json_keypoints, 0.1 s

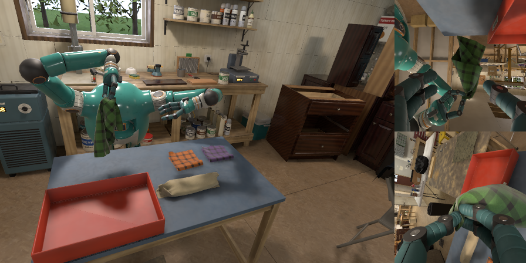R 435 -63 367, 83 -12 -55, -55 -34 -76, 0, tips 0 -6 143, 12 6 145, -12 7 145. L 449 154 287, -14 -93 -34, 99 -15 1, 67, tips 0 43 145, 12 -42 146, -12 -42 146. Base. Camera 1330 -113 689, -79 40 -46, 40 91 11
{"right": {"points": [335.8, -48.7, 432.7, 440.7, -59.7, 374.7, 429.7, -66.4, 359.5], "thumb": [0.0, -5.7, 142.6], "index": [11.5, 6.4, 144.9], "middle": [-11.5, 7.1, 145.0]}, "left": {"points": [465.3, 265.9, 328.3, 491.6, 147.8, 287.3, 405.4, 161.0, 286.8], "thumb": [0.0, 42.7, 145.3], "index": [11.5, -41.6, 146.4], "middle": [-11.5, -41.6, 146.5]}, "base": [0.0, 0.0, 0.000]}

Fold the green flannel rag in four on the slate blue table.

{"right": {"points": [335.6, -48.6, 432.8, 440.6, -59.5, 374.8, 429.5, -66.3, 359.6], "thumb": [0.0, 9.7, 133.8], "index": [11.5, -7.3, 138.2], "middle": [-11.5, -6.4, 138.9]}, "left": {"points": [465.4, 265.9, 328.3, 491.8, 147.9, 287.3, 405.4, 161.1, 286.8], "thumb": [0.0, 43.0, 145.3], "index": [11.5, -42.0, 146.4], "middle": [-11.5, -42.0, 146.5]}, "base": [0.0, 0.2, 0.000]}
